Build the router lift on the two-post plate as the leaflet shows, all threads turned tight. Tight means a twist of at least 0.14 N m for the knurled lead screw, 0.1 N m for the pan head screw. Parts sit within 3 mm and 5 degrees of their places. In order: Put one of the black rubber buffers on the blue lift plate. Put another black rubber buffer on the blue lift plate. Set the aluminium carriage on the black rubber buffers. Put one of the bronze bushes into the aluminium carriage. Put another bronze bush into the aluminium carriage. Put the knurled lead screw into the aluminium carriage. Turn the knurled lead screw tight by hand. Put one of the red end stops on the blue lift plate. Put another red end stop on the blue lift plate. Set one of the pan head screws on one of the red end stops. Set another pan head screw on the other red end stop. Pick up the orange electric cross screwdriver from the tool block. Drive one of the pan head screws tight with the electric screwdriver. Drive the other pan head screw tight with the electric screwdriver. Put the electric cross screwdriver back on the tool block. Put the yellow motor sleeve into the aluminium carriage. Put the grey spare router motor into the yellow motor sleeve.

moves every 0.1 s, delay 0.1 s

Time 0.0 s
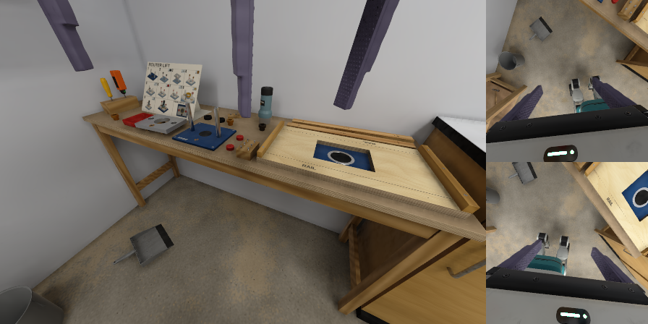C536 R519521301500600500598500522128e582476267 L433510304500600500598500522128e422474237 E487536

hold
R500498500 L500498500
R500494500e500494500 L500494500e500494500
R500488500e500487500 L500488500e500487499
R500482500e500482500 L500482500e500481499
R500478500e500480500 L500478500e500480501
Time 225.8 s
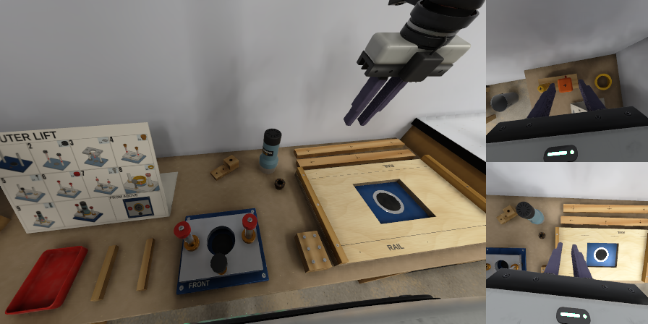C547 R570559333500598521600500500024e623516271 L303568291475597497490500600060e370521239 E494547

R505500498500501500500 L493500482500497500500 B500500482
R504500498500501500500 L492500478500497500500 B500500480
R503500498 L491500475500497500500 B500500479
R503500498500501500500 L491500473500496500500 B500500478
R502500499 L491500472500496500500 B500500478
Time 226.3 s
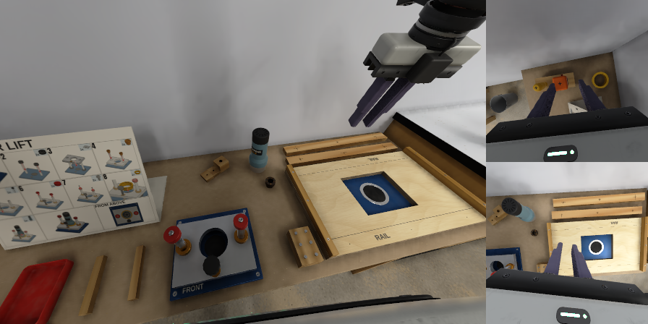C547 R572559332500598521600500498024e624517269 L299568280475597496485500599060e367523231 E494547

R502500499 L491500470500496500500 B500500478
L491500469500495500500 B500500478
L491500469500495500500 B500500478
R499500501 L492500470499496500500 B500500479
R498500501 L493500470499496500500 B500500481
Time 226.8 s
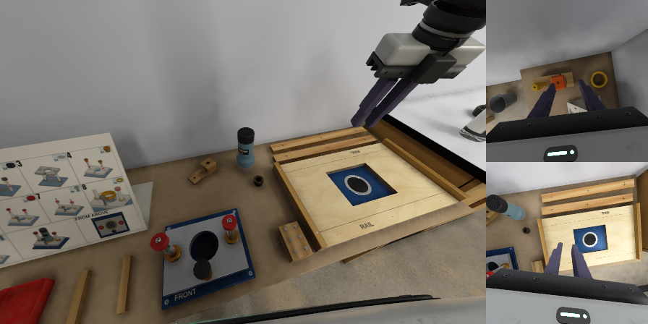C547 R573559331500598521600500498024e625517268 L294568264475597495477499597060e365528222 E494547

R497500501 L493500471500496500500 B500500483
R497500502500499500500 L494500472500496500500 B500500485
R496500502 L495500475500496500500 B500500487
R496500503500499500500 L497501478499497500500 B500500490
R495500503500499500500 L497500481499498500500 B500500493
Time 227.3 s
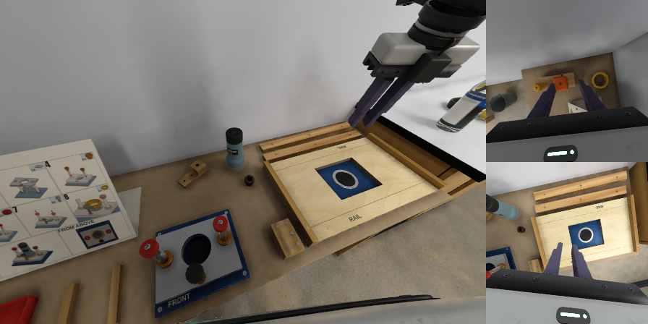C547 R571559332500598521600500499024e624516270 L291568247476597493469499595060e364534215 E494547

R495500503500499500500 L497500484500498500500 B500500496
R495500503500499500500 L498500488500498500500
R495500502500499500500 L499500491
R496500502500499500500 L499500494499499500500
R498500501500499500500 L499500496
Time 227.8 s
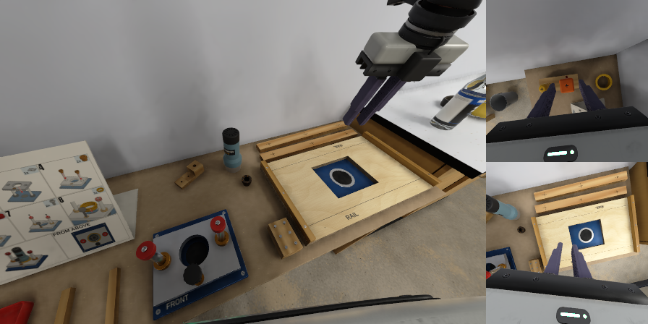C547 R569559334500598521600500500024e622516272 L290568240477597492467500594060e364536212 E494547

hold
hold
R500500500 L499500501500501500470
L497500509500504501500
L493500518500509502500
